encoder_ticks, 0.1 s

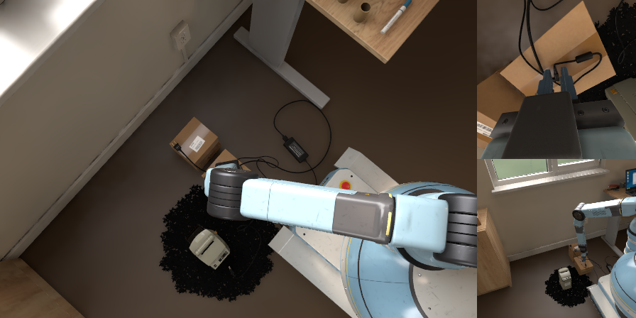R joints -32 106 -13 77 -106 -9 -104, 625 151 169, -5 -10 -99, -90 44 0, 17. Camera 538 281 1764, 7 -12 -99, -76 -65 2
1689,3249,1904,2923,838,1941,869,17

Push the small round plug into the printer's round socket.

1674,3271,1883,2894,836,1919,898,17
